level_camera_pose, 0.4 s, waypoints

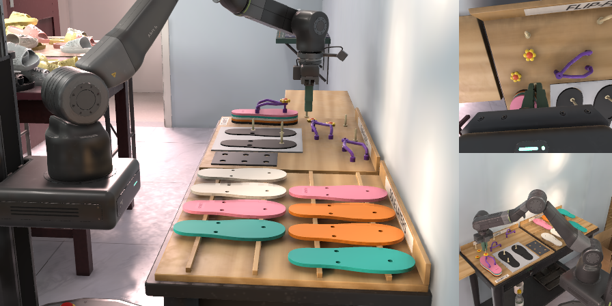R 217 391 1691, 0 100 0, -10 0 -100, 4. Base. Camera 459, 0 30 96, 100 1 0
R554598673500600500490500400004 B500500500

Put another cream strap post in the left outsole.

R527598656500600500490500400000
